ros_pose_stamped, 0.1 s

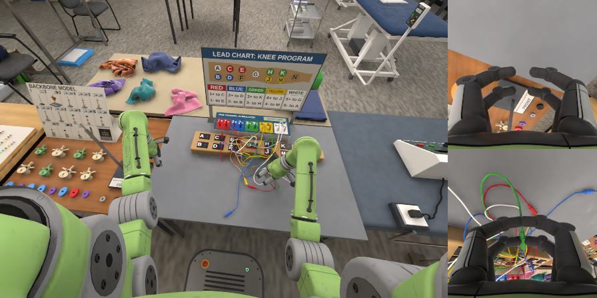R 464 -129 840, 4 34 -94, -68 70 23, 0, tips 18 -5 129, 18 4 129, -18 10 128, -18 -9 128. L 492 362 844, 0 0 -100, -92 -39 0, 20, tips 19 18 131, 18 -18 130, -18 -18 131, -18 17 131. Base. Camera 105 9 1541, 57 6 -82, 11 -99 0
right_pose: {position: {x: 0.4643, y: -0.1286, z: 0.8405}, orientation: {x: -0.354, y: 0.919, z: 0.155, w: 0.081}}
right_gripper: {position: 0.0000}
right_thumb: {thumb_x: 0.0181, thumb_y: -0.0050, thumb_z: 0.1291}
right_index: {index_x: 0.0184, index_y: 0.0043, index_z: 0.1292}
right_middle: {middle_x: -0.0184, middle_y: 0.0103, middle_z: 0.1284}
right_ring: {ring_x: -0.0184, ring_y: -0.0092, ring_z: 0.1285}
left_pose: {position: {x: 0.4921, y: 0.3624, z: 0.8442}, orientation: {x: 0.833, y: -0.553, z: 0.000, w: 0.001}}
left_gripper: {position: 0.0196}
left_thumb: {thumb_x: 0.0186, thumb_y: 0.0178, thumb_z: 0.1305}
left_index: {index_x: 0.0184, index_y: -0.0178, index_z: 0.1303}
left_middle: {middle_x: -0.0184, middle_y: -0.0181, middle_z: 0.1308}
left_ring: {ring_x: -0.0184, ring_y: 0.0172, ring_z: 0.1309}
base: {forward: 0.0000, left: 0.0000, turn_left: 0.000}

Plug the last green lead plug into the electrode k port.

right_pose: {position: {x: 0.4832, y: -0.1419, z: 0.8487}, orientation: {x: -0.213, y: 0.943, z: 0.224, w: 0.123}}
right_thumb: {thumb_x: 0.0183, thumb_y: 0.0114, thumb_z: 0.1158}
right_index: {index_x: 0.0184, index_y: -0.0211, index_z: 0.1077}
right_middle: {middle_x: -0.0184, middle_y: -0.0147, middle_z: 0.1103}
right_ring: {ring_x: -0.0184, ring_y: 0.0157, ring_z: 0.1104}
left_pose: {position: {x: 0.4923, y: 0.3625, z: 0.8440}, orientation: {x: 0.833, y: -0.553, z: 0.000, w: 0.001}}
left_gripper: {position: 0.0194}
left_thumb: {thumb_x: 0.0186, thumb_y: 0.0177, thumb_z: 0.1305}
left_index: {index_x: 0.0184, index_y: -0.0176, index_z: 0.1302}
left_middle: {middle_x: -0.0184, middle_y: -0.0182, middle_z: 0.1309}
base: {forward: -0.0001, left: -0.0001, turn_left: 0.000}
